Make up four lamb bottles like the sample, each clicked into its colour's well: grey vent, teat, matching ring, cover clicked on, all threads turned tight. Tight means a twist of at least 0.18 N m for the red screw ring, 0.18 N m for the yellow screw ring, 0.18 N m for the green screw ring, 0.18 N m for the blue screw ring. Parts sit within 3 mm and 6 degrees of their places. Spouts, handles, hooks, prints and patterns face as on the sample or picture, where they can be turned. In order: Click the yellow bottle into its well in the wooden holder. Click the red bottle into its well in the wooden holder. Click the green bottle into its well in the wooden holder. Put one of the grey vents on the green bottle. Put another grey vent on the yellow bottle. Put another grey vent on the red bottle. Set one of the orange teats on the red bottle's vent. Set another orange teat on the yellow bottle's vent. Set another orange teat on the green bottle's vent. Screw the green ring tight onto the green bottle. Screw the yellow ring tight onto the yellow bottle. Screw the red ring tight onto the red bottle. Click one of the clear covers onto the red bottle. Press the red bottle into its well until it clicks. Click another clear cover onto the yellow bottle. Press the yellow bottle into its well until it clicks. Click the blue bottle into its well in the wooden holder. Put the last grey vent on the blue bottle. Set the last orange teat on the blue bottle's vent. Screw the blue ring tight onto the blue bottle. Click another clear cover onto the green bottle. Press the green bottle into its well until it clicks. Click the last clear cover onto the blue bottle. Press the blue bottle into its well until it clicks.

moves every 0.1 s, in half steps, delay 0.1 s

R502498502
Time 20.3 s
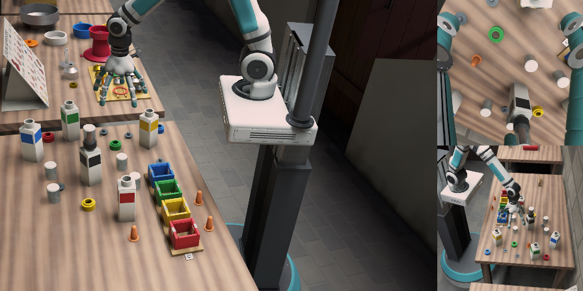C534 R440706621500600500509500400158t500410647i585472647m553573647r447573647l415472647e517577613

R506500506t500504500i496501500m498497500r502497500l504501500
R515504511t500507500i493502500m496494500r504494500l507502500
R530514524t500510500i491503500m494492500r506492500l509503500
R545524539500502500500t500510500i490503500m494491500r506491500l510503500
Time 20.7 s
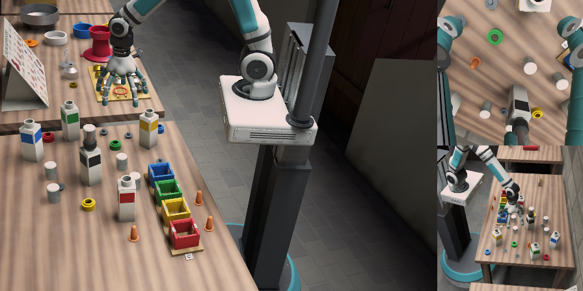C534 R444708624500600500509500400146t500419647i577475647m548566647r452566647l423475647e518577614

R562534554t500509500i490503500m494491500r506491500l510503500
R573542563500504500500t500506500i490504500m494491500r506491500l510504500
R571546561t500505500i490504500m493491500r507491500l510504500
R558546550500502500500t500505500i490504500m493491500r507491500l510504500
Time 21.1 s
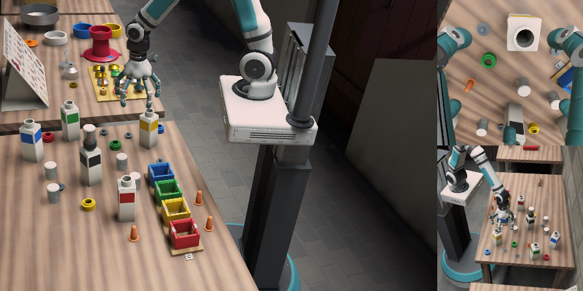C534 R459718637500600500507500400123t500428647i565479647m540555647r460555647l435479647e521576618

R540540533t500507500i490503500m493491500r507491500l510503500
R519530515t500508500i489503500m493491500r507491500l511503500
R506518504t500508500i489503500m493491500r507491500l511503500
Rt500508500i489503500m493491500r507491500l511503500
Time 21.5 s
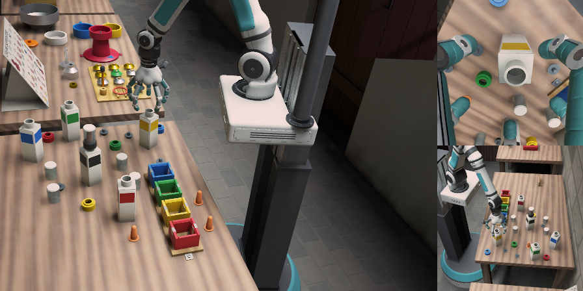C534 R462724640500600500506500400099t500437647i553483647m532545647r468545647l447483647e518578621

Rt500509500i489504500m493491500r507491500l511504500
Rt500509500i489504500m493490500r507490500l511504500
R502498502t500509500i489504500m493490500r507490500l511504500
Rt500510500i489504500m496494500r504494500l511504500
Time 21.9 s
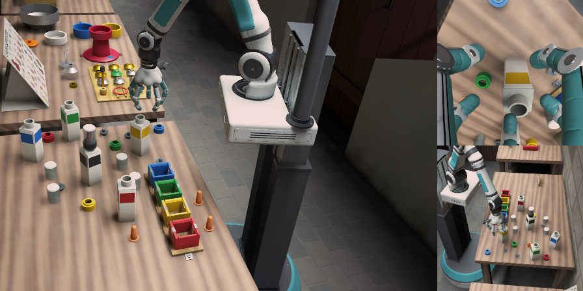C534 R462724640500600500506500400074t500448647i540487647m524534647r476534647l460487647e518578621

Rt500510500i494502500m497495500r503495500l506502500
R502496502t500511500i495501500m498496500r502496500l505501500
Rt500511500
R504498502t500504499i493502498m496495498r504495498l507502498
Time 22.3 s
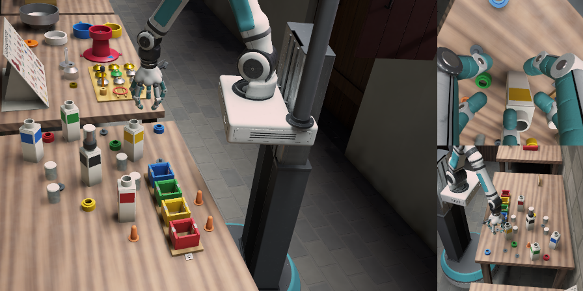C534 R462723640500600500506500400060t500459647i535488647m522530647r478530647l465488647e518578621

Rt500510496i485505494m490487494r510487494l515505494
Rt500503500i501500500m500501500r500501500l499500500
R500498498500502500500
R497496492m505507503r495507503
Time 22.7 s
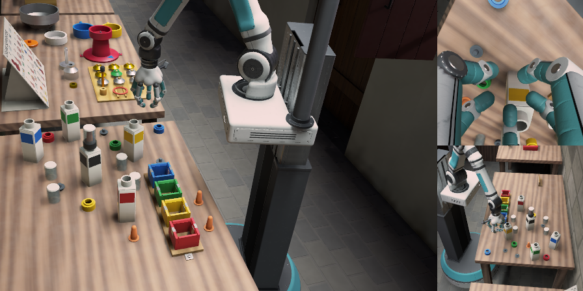C534 R462723640500600500506500400052t500465647i532490646m520527646r480527646l468490646e518578621

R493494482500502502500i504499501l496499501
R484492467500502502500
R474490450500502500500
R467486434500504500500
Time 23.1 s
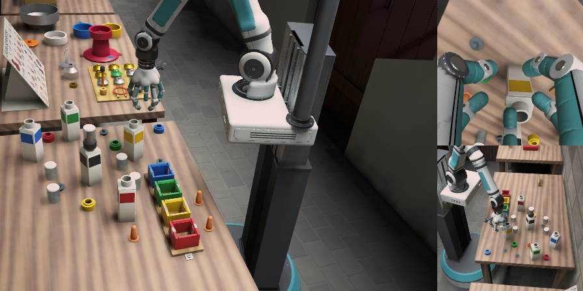C534 R459722633500600500504500400055t500464647i534489647m521529647r479529647l466489647e518578618

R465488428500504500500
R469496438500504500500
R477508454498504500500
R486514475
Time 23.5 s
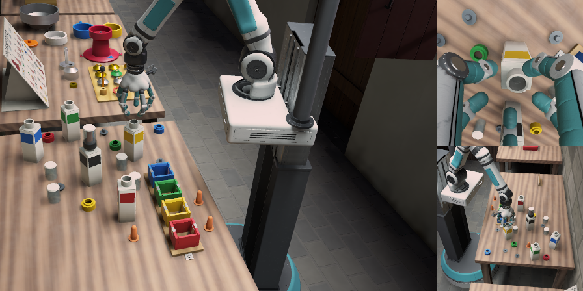C534 R451722619500600500501500400055t500464647i534489647m521529647r479529647l466489647e514579613

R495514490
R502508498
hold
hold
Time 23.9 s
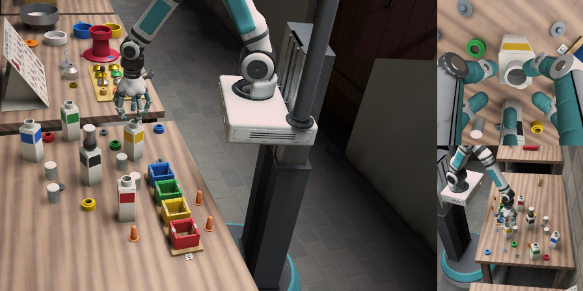C534 R451724618500600500501500400055t500464647i534489647m521529647r479529647l466489647e512580613

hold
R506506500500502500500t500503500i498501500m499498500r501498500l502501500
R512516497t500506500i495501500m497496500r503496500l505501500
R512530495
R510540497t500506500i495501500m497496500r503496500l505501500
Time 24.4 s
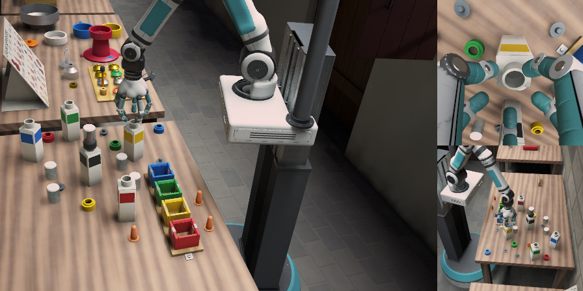C534 R452728617500600500500500400047t500469647i531490647m519526647r481526647l469490647e510581613

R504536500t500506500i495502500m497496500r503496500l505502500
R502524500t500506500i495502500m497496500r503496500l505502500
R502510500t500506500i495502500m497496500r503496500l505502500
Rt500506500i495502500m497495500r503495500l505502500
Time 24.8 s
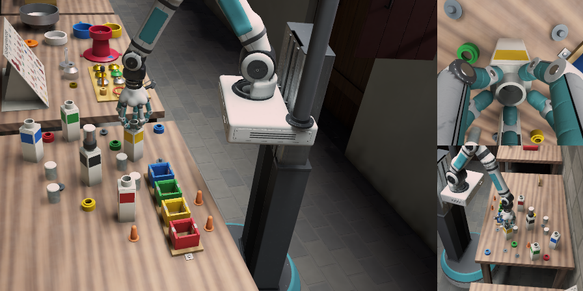C534 R453734617500600500500500400037t500475647i526491647m516522647r484522647l474491647e506584613

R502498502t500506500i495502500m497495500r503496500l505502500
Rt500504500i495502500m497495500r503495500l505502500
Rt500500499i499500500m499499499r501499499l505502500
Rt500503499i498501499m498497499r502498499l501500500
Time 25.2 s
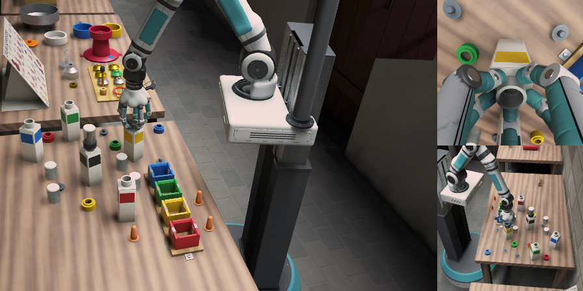C534 R453733617500600500500500400031t500478648i523493648m515520648r485520648l479493648e506584613

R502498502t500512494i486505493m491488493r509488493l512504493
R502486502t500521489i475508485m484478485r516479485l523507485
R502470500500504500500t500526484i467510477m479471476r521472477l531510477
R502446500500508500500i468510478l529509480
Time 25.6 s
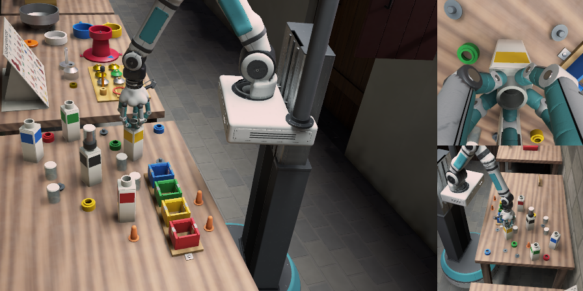C534 R453731617500600500499500400027t500481647i521493647m514519647r486518647l481494646e508582613

R504428498500510500500t500524485i469510478
R513430483500512500500
R523446462500514500500
R537468433500514500500
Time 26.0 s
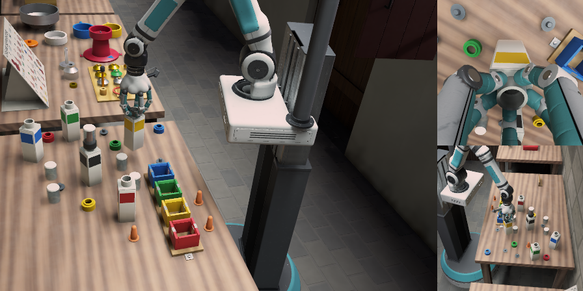C534 R455717613499600500490500401027t500481647i520493646m514519647r486518647l481494646e521576610

R550484410500516500500
R557490400498518500500
R561490395498518500500
R561490393498516498500i470512479r521474479
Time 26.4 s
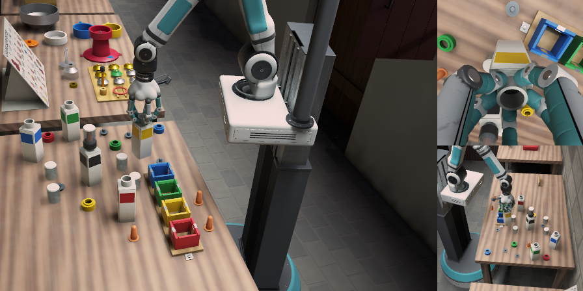C534 R467714591499600501477500403027t500481647i520493646m514519647r486518646l481494646e530573604

R560490391498516498500
R560490391498518500500
R560492393498518500500
R560492393498518498500
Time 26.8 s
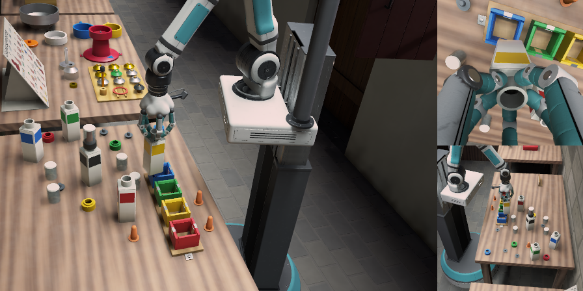C534 R480712567499600501464500407027t500481646i521493646m514519647r486518647l481494646e537571599

R560490393498518498500
R559490396498518498500
R555492402498516498500t500523486i470512478m480471477r522475478l528509481
R544498421498514500500
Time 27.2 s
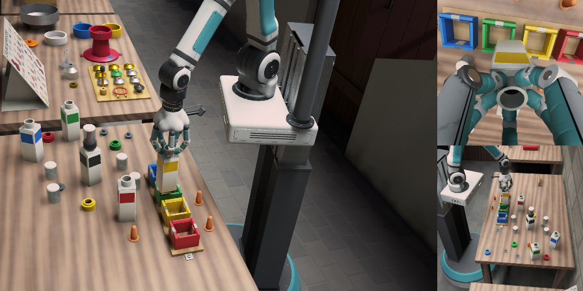C534 R492710544500600501452501412027t500481647i521493646m514519647r486518647l481494646e539572593

R532506442498510500500
R518516469498508498500
R505520490
R502514500498502500500
